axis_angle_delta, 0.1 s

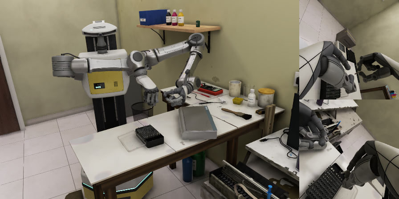R 573 202 183, -3 -12 -99, 88 48 -8, 0, tips 18 42 122, 19 60 123, 7 48 70, -11 45 62. L 527 290 195, 9 -100 -1, -95 -9 29, 5, tips 17 -35 122, 18 -67 124, 7 -46 80, -11 -43 71. Base. Camera 1688 16 649, -92 15 -36, 19 98 -6

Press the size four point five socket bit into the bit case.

right position: 2.3 0.3 -3.6; rotation: -0.87 0.16 -0.47 7.5; thumb: 0.1 0.4 -0.1; index: 0.0 -0.4 -0.2; middle: 0.0 0.0 0.0; ring: 0.0 0.0 0.0
left position: -0.8 3.6 -0.7; rotation: -0.01 0.01 -1.00 7.0; gripper: 0.5; thumb: 0.0 0.0 0.0; index: 0.0 0.1 0.0; middle: 0.0 0.0 0.0; ring: 0.0 0.0 0.0
base: 0.0 0.0 0.0
